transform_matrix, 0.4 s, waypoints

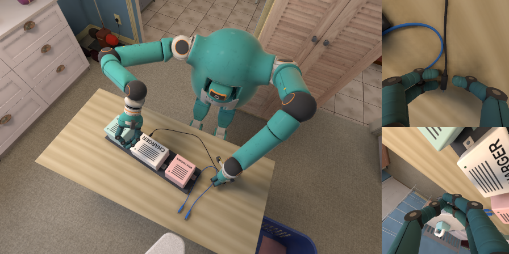R 549 -307 1027, 57 -8 -81, -44 81 -39, 0, tips 0 -6 144, 12 3 146, -12 3 146. L 509 130 835, -4 4 -100, -67 74 6, 22, tips 0 20 129, 12 -19 130, -12 -19 130. Base. Camera 774 -21 1752, -47 -8 -88, -29 95 7
right matrix: -0.690 -0.441 0.574 0.549 -0.582 0.809 -0.078 -0.307 -0.430 -0.388 -0.815 1.027; gripper: 0.000; thumb: 0.000 -0.006 0.144; index: 0.012 0.003 0.146; middle: -0.012 0.003 0.146
left matrix: -0.737 -0.674 -0.043 0.509 -0.675 0.736 0.045 0.130 0.002 0.062 -0.998 0.835; gripper: 0.022; thumb: 0.000 0.020 0.129; index: 0.012 -0.019 0.130; middle: -0.012 -0.019 0.130
base: 0.000 0.000 0.000

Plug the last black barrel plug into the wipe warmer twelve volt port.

right matrix: -0.689 -0.441 0.575 0.549 -0.582 0.809 -0.077 -0.306 -0.431 -0.388 -0.814 1.028; thumb: 0.000 -0.004 0.144; index: 0.012 0.002 0.145; middle: -0.012 0.002 0.146
left matrix: -0.771 -0.635 -0.040 0.509 -0.637 0.770 0.047 0.130 0.001 0.062 -0.998 0.830; index: 0.012 -0.020 0.130
